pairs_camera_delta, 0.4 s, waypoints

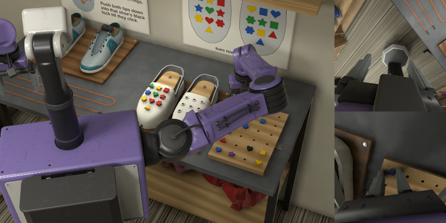R 266 -28 1795, 4 71 70, 100 -8 2, 30. L -456 -71 1554, 4 71 70, 99 -13 8, 94. Base. Camera 1263, -4 -71 -70

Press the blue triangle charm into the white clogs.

R: position x=+0 y=-1 z=+0 grip=-30 | L: position x=+0 y=+0 z=+0 | base forward=+0 left=+0 turn_left=+0.0
